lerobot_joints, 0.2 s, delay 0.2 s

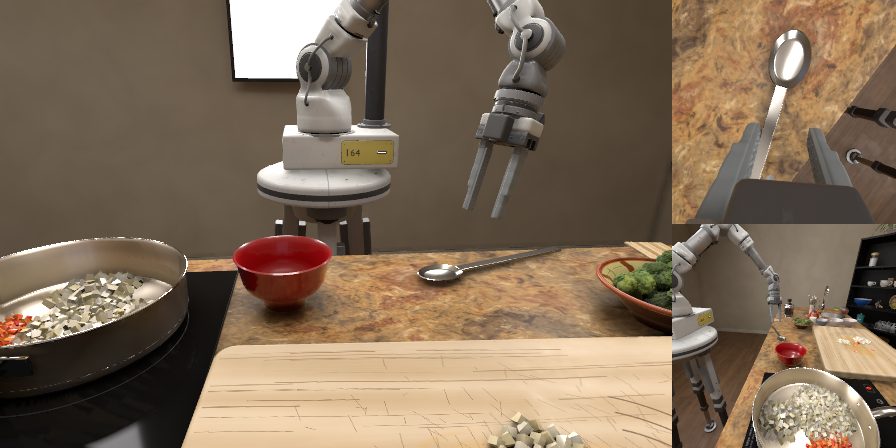R joints -49 40 -19 102 -7 43 97, 458 219 1018, 13 -26 -96, -84 -53 3, 40. Torso joints 412. Camera 1058 -66 1206, -94 9 -33, 9 100 1
{"j1.pos": -49.4, "j2.pos": 39.8, "j3.pos": -19.4, "j4.pos": 101.6, "j5.pos": -6.9, "j6.pos": 42.7, "j7.pos": 96.6, "grip.pos": 49, "t1.pos": 411.8}

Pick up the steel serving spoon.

{"j1.pos": -56.1, "j2.pos": 50.1, "j3.pos": -21.3, "j4.pos": 93.8, "j5.pos": -3.2, "j6.pos": 45.0, "j7.pos": 111.5, "grip.pos": 49, "t1.pos": 411.8}
